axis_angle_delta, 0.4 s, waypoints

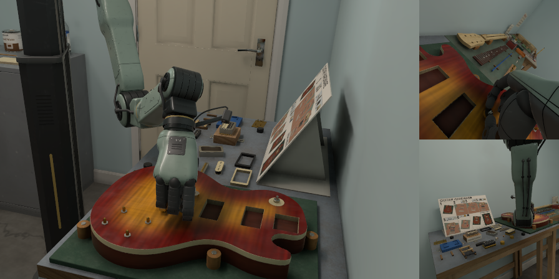R 205 -635 62, 0 0 -100, -28 -96 0, 3, tips 17 39 129, 29 70 131, 8 53 86, -14 49 77. Base. Camera 83 -1264 498, 24 89 -39, 97 -24 5

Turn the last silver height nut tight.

position: 0.0 0.0 -0.2; rotation: -0.49 -0.79 -0.36 0.2; gripper: 0.3; thumb: 0.7 -0.2 -0.1; index: -0.4 0.2 -0.1; middle: 0.0 0.0 -0.1; ring: 0.0 0.0 0.1
base: 0.0 0.0 0.0
